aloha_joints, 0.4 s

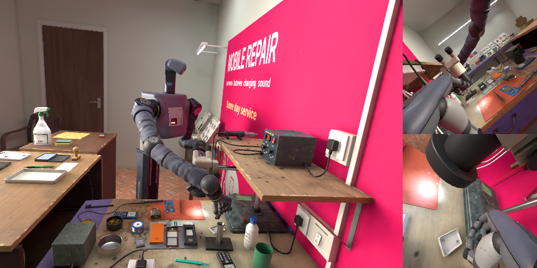R joints 63 30 -69 39 -70 71 71, 640 -246 65, 21 4 -98, -19 98 0, 0, tips 18 39 106, 19 55 108, 6 44 69, -10 41 61, -21 40 55. L joints -26 16 -23 134 50 -42 -47, 309 -17 144, 32 -53 -79, -41 68 -62, 96, tips 15 12 123, 21 -106 124, 4 -106 125, -13 -107 122, -28 -104 102. Torso joints 732. Base. Camera 1062 -1046 630, -56 80 -21, 80 59 9
[-0.447, 0.284, -0.407, 2.340, 0.879, -0.727, -0.821, 1.00, 0.015, 0.012, 0.123, 0.021, -0.106, 0.124, 0.004, -0.106, 0.125, -0.013, -0.107, 0.122, -0.028, -0.104, 0.102, 1.092, 0.522, -1.213, 0.686, -1.217, 1.243, 1.235, 0.00, 0.018, 0.039, 0.106, 0.019, 0.055, 0.108, 0.006, 0.044, 0.069, -0.010, 0.041, 0.061, -0.021, 0.040, 0.055, 0.732, 0.000, 0.000, 0.000]

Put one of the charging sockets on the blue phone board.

[-0.446, 0.291, -0.411, 2.319, 0.896, -0.706, -0.841, 1.00, 0.015, 0.012, 0.123, 0.021, -0.106, 0.124, 0.004, -0.106, 0.125, -0.013, -0.107, 0.122, -0.028, -0.104, 0.102, 1.085, 0.507, -1.211, 0.656, -1.215, 1.240, 1.213, 0.00, 0.018, 0.041, 0.105, 0.019, 0.053, 0.107, 0.006, 0.044, 0.069, -0.010, 0.040, 0.062, -0.021, 0.040, 0.055, 0.762, 0.000, 0.000, 0.000]
